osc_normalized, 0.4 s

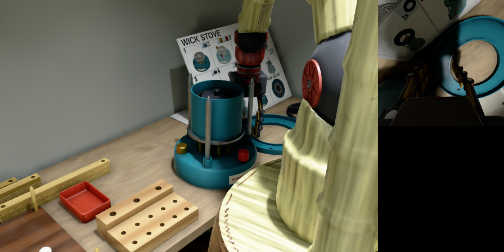R 442 -433 22, 0 0 -100, -65 -76 0, 63. Camera -80 435 564, 57 -68 -46, -77 -64 -1

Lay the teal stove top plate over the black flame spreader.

[0.002, -0.001, 0.001, 0.000, 0.000, 0.000, 0.51]
